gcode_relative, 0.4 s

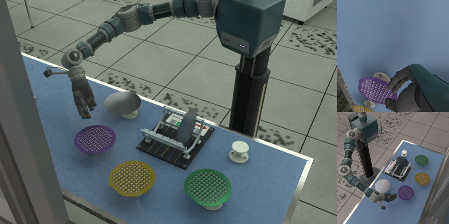R 665 -229 97, 33 94 -14, -5 -13 -99, 16, tips 15 31 124, 23 63 126, 6 62 125, -10 40 66, -22 39 59. Base. Camera 1197 742 981, -54 -55 -64, -71 70 0

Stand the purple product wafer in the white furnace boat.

G91 G1 X3.2 Y4.9 Z-24.2 A0.0 B0.0 C0.0 S16.2
